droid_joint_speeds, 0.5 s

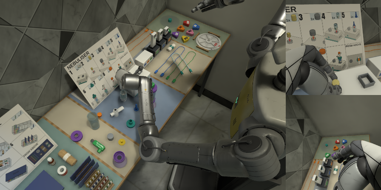R joints 57 128 -33 137 -95 82 -15, 413 -453 1305, 78 5 -63, -21 -92 -33, 104, tips 9 -10 133, 25 112 135, 7 113 135, -11 113 131. L joints 50 8 -53 80 33 -53 65, 678 -190 948, -14 -54 -83, -97 26 0, 5, tips 16 -35 134, 17 -63 136, 7 -48 68, -11 -47 60. Torso joints 802. Base. Camera 331 572 1915, 19 -56 -81, -94 -35 2

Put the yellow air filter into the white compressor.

[0.00, 0.00, 0.00, 0.00, 0.00, 0.00, 0.00, 0.00, 0.000, 0.000, 0.000, 0.000, 0.000, 0.000, 0.000, 0.000, 0.000, 0.000, 0.000, 0.000, -0.02, -0.01, -0.01, -0.02, -0.03, 0.02, -0.01, 1.00, -0.002, 0.000, 0.002, 0.000, 0.000, 0.000, 0.000, 0.000, 0.000, 0.000, 0.000, 0.000, 0.000, 0.000, 0.000, 0.000]
